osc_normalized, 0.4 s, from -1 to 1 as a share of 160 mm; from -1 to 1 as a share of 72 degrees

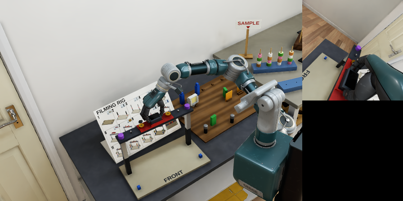R 535 100 1064, 0 3 -100, 34 94 3, 52, tips 15 14 124, 24 81 125, 7 81 125, -10 43 56, -22 42 51. Base. Camera -286 852 2085, 57 -52 -64, -73 -67 -11

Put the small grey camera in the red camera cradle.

[-0.001, -0.001, 0.019, 0.000, 0.000, 0.000, 0.17, -0.013, -0.174, 0.036, 0.008, 0.097, 0.012, 0.004, 0.090, 0.019, 0.000, 0.000, 0.000, 0.000, 0.000, 0.000, 0.000, 0.000, 0.000]
